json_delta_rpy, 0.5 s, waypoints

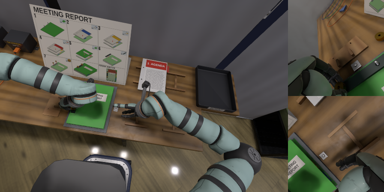R 397 -79 117, 0 94 -34, 0 -34 -94, 81, tips 13 -10 103, 18 89 104, 3 90 105. L 400 137 45, 0 0 -100, 17 -99 0, 13, tips 12 -27 104, 18 -51 104, 4 -53 106. Base. Camera 212 -136 679, 43 -5 -90, 12 -99 12

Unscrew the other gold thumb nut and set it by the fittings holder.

{"right": {"position": {"x": 0.0, "y": 0.3, "z": 0.0}, "thumb": {"thumb_x": -0.1, "thumb_y": 0.1, "thumb_z": 0.0}, "index": {"index_x": 0.0, "index_y": -0.1, "index_z": 0.0}, "middle": {"middle_x": 0.0, "middle_y": -0.1, "middle_z": 0.0}}, "left": {"position": {"x": -1.3, "y": 0.8, "z": -0.1}, "rotation": {"roll": -0.1, "pitch": 0.3, "yaw": 59.8}, "grip": 0.00, "thumb": {"thumb_x": 3.3, "thumb_y": -24.5, "thumb_z": -10.1}, "index": {"index_x": -0.9, "index_y": 12.9, "index_z": -5.2}, "middle": {"middle_x": 0.4, "middle_y": 10.8, "middle_z": -4.3}}}
